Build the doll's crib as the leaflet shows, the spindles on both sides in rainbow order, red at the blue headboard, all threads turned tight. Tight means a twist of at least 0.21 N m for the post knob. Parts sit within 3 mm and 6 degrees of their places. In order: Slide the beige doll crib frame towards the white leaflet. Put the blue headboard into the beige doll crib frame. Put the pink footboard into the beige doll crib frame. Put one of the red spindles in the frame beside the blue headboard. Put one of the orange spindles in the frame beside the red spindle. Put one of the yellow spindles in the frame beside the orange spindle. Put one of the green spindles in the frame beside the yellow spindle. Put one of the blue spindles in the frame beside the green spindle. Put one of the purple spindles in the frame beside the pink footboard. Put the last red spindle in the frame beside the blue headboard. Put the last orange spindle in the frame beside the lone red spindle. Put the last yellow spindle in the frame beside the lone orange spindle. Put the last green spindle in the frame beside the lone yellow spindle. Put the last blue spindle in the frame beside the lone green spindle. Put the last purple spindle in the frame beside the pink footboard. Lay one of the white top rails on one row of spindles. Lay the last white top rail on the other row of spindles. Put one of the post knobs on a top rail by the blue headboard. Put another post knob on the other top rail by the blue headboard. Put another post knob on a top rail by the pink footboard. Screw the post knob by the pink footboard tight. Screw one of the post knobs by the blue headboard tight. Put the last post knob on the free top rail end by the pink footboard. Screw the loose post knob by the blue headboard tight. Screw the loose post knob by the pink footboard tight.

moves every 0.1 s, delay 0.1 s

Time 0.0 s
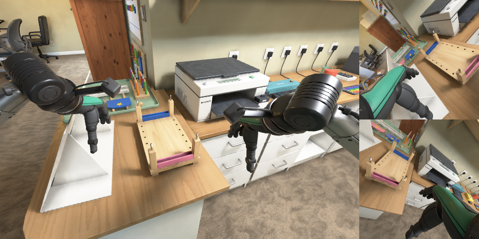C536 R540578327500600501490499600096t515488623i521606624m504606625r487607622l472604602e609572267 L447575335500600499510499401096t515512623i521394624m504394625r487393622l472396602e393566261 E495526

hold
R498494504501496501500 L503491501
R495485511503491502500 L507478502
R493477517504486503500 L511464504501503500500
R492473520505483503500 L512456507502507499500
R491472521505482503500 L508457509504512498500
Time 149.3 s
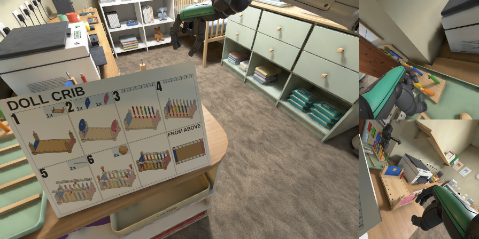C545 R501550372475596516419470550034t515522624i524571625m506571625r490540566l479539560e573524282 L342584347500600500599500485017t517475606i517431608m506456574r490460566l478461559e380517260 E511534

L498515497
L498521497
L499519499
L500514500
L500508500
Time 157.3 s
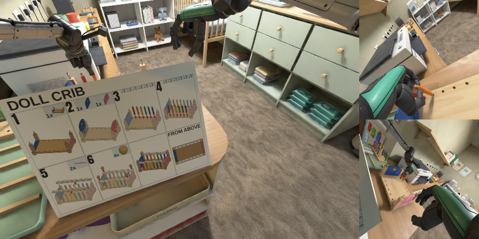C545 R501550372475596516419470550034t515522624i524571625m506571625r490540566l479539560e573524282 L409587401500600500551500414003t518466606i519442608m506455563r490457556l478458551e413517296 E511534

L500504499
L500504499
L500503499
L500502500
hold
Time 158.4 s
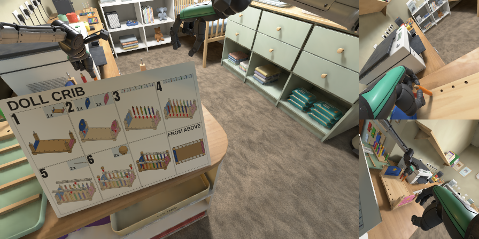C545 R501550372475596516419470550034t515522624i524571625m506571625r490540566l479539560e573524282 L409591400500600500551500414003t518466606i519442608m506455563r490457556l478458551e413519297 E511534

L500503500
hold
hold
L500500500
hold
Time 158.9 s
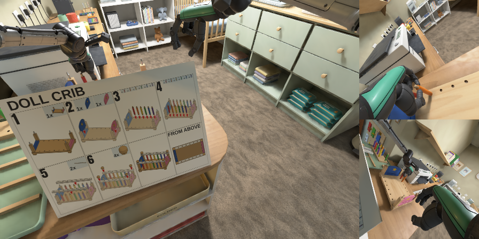C545 R501550372475596516419470550034t515522624i524571625m506571625r490540566l479539560e573524282 L409592400500600500551500414003t518466606i519442608m506455563r490457556l478458551e413519297 E511534

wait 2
Lt500498499i501505497
Lt500499500i500502499
Lt500501500i500499500
Lt500502500i500499500
Lt500502500i500498499
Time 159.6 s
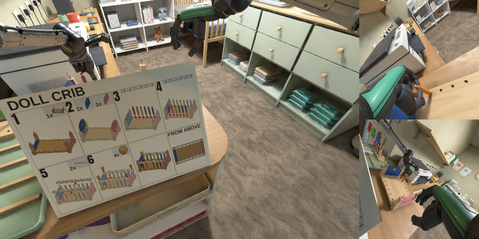C545 R501550372475596516419470550034t515522624i524571625m506571625r490540566l479539560e573524282 L409592401500600500551500414004t518467606i518441608m506455563r490457556l478458551e413519297 E511534

Lt500503500i500498500
Lt500506501i499493500m500501502r500501501l500501501
Lt500507501i499491500m500501505r500501502l500500503
Lt499504500m500500506r500502506l500501504
Lm500500506r500501504l501503504
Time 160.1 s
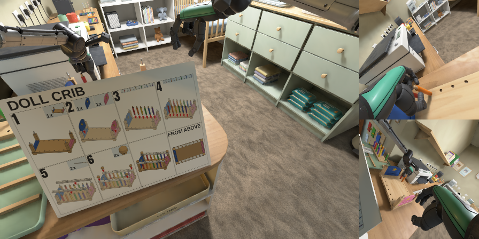C545 R501550372475596516419470550034t515522624i524571625m506571625r490540566l479539560e573524282 L409592401500600500551500414016t518475607i518432608m506456566r490458557l478458553e413519297 E511534

Lm500500506l501502505
Lm500501505r500502503
Lr500502503
Lr500501503l500500502
L500495499
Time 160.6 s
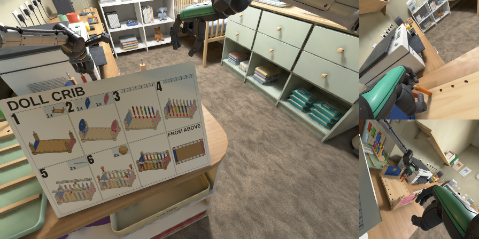C545 R501550372475596516419470550034t515522624i524571625m506571625r490540566l479539560e573524282 L409592400500600500551500414016t517475606i517431608m506457574r490461564l479461559e413519297 E511534

L500477499r500499501
L499457498r500499501
L492450493500496500500r500499501
L481458485500492500500e490477487
L468476476499488500500
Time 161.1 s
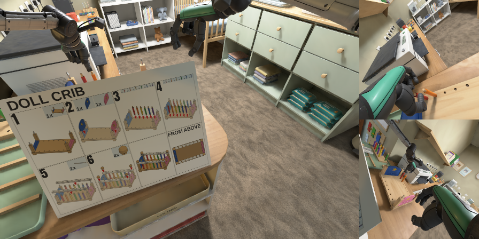C545 R501550372475596516419470550034t515522624i524571625m506571625r490540566l479539560e573524282 L407577399500600501554501416016t517475606i517431608m506457574r490460565l478461560e410511293 E511534

L460491469499485499500
L455501466499483499500
L454502466500482500500
L455502465500482500500
L455502465499482500500
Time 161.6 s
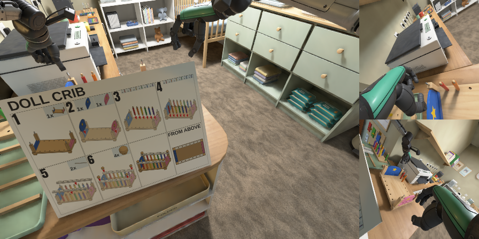C545 R501551372475596515419470550034t515522624i524571625m506571625r490540566l479539560e573524282 L387573384500600501575501434016t517475606i517431608m506457574r490460566l478461560e398506281 E511534

L454502465499482500500
L454502465499482500500
L454502465499482500500e484502480
L455502466499482500500e486503482
L455502466500482500500e486505483
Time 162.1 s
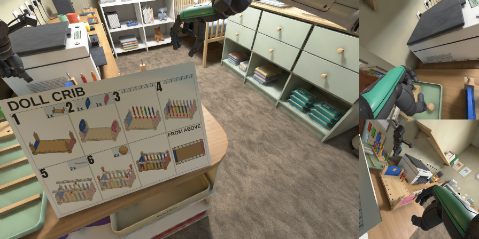C545 R501550372475596515419470550034t515522624i524571625m506571625r490540566l479539560e573524282 L362574365500600500593500462016t517475606i517431608m506457574r490460566l478461560e389507271 E511534

L454502465500481500500e487506483
L454502464499481500500
L455502465499482500500
L456504467499483500500
L460508470500485500500
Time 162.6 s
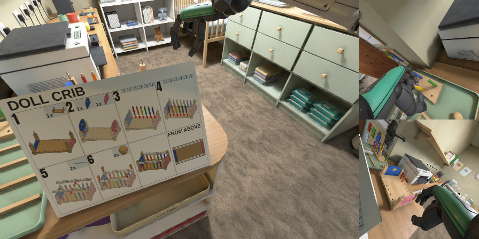C545 R501550372475596516419470550034t515522624i524571625m506571625r490540566l479539560e573524282 L341575349500600501600500490016t517475606i517431608m506457574r490460566l478461560e382511263 E511534

L471516478500489501500
L483521487500493501500
L493520495
L498514498
L500507500
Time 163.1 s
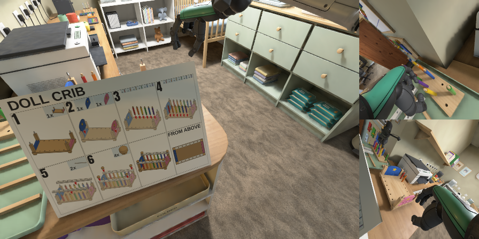C545 R501550372475596516419471550034t515522624i524571625m506571625r490540566l479539560e573524282 L331583341500600501600500504016t517475606i517430608m506457574r490460566l478461560e381516262 E511534

hold
hold
L501499500
hold
hold
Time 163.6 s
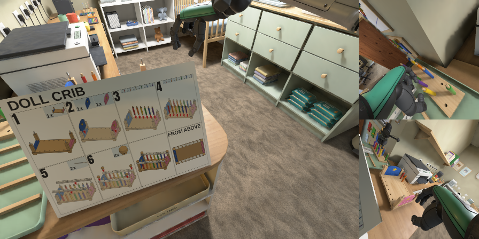C545 R501550372475596516419470550034t515522624i524571625m506571625r490540566l479539560e573524282 L331584341500600501600500504016t517475606i517430608m506457574r490460566l478461560e380516262 E511534

hold
L500508500
L500516501
L500521500
L500518500
L500514500
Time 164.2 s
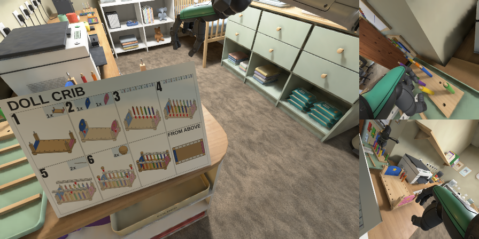C545 R501550372475596516419471550034t515522624i524571625m506571625r490540566l479539560e573524282 L331590341500600500600500504016t517475606i517430608m506457574r490460566l478461560e380519263 E511534

L500508500
L500504500
hold
hold
hold
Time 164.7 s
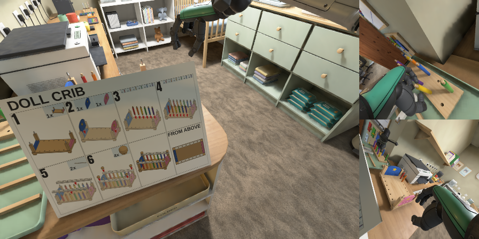C545 R501550372475596516419470550034t515522624i524571625m506571625r490540566l479539560e573524282 L331594342500600501600500504016t517475606i517431608m506457574r490460566l478461560e381520264 E511534

Lt501495500i500505500
hold
Li500505500
Li501505500
Lt500499500i501505500
Lt500498500i501505500
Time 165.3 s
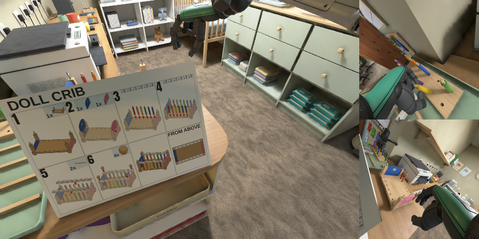C545 R501550372475596516419470550034t515522624i524571625m506571625r490540566l479539560e573524282 L331594342500600501600500504007t518469606i518439608m506457574r490460566l478461560e381520264 E511534

Lt500497500i500505500
Lt500497500i500505500
Lt500500499i500501500
Lt500499499i500502498m500500499l501500499
Lt501496498i501504497m500500497r500500497l501500497
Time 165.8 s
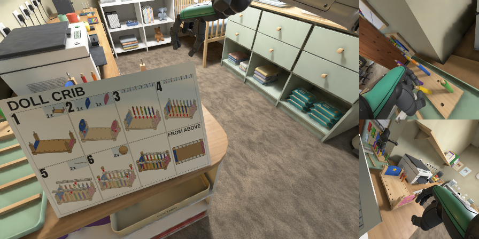C545 R501550372475596516419470550034t515522624i524571625m506571625r490540566l479539560e573524282 L331594342500600501600500504003t518468606i518442608m506457573r490460566l479461559e381520264 E511534

Lt501495498i501505497
Lt500495498i501506498m500500497r500500497l501500497
Lm500500497r500500497l501500497
Li501506497m500500497
Lm500500497r500500497l500500498
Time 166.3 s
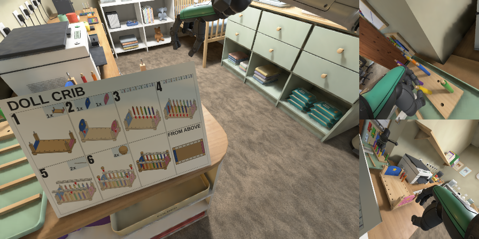C545 R501550372475596516419470550034t515522624i524571625m506571625r490540566l479539560e573524282 L331594342500600501600500504002t518467606i518442608m507457568r491460560l479461554e381520264 E511534

hold
Lm500500497r500499497l500500498
L500496500e502495502
L500491499m500500497l500499498e501494500
L500482499m500499498r499499499
L501475499
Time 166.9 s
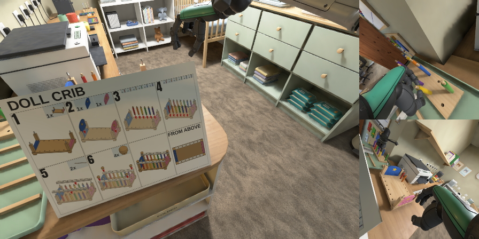C545 R501550372475596515419471550034t515522624i524571625m506571625r490540566l479539560e573524282 L331591341500600500600500504002t518467606i518442608m507456564r490459557l479460552e381518263 E511534

L501461500
L501450500m500499499r500499499l500499499
L502444501
L506445503499502500500
L517455512499508500500
